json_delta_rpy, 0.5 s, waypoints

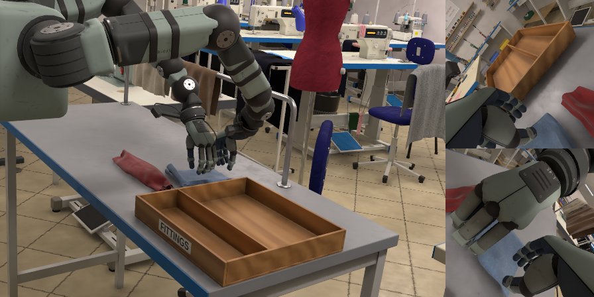R 551 -101 875, 1 0 -100, -1 100 0, 27, tips 12 20 105, 18 59 105, 4 59 105, -11 59 102. L 462 -102 877, -1 0 -100, 0 100 0, 26, tips 12 -20 104, 18 -59 105, 4 -59 105, -11 -59 102. Base. Camera -320 -1207 1354, 59 75 -30, 80 -59 9

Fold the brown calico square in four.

{"right": {"position": {"x": 0.3, "y": -1.2, "z": 17.6}, "rotation": {"roll": 2.6, "pitch": -0.4, "yaw": -11.9}, "grip": 0.35, "thumb": {"thumb_x": 0.1, "thumb_y": -0.2, "thumb_z": 0.0}, "index": {"index_x": 0.3, "index_y": 0.2, "index_z": 0.0}, "middle": {"middle_x": 0.1, "middle_y": 0.2, "middle_z": 0.0}, "ring": {"ring_x": 0.0, "ring_y": 1.0, "ring_z": 0.0}}, "left": {"position": {"x": 6.0, "y": 34.5, "z": 22.1}, "rotation": {"roll": -3.3, "pitch": -0.3, "yaw": 15.4}, "grip": 0.35, "thumb": {"thumb_x": 0.2, "thumb_y": 2.1, "thumb_z": 0.0}, "index": {"index_x": 0.0, "index_y": -1.0, "index_z": 0.0}, "middle": {"middle_x": 0.0, "middle_y": -1.0, "middle_z": 0.0}, "ring": {"ring_x": 0.2, "ring_y": -2.1, "ring_z": 0.0}}, "base": {"forward": -0.1, "left": 0.0, "turn_left": 0.0}}
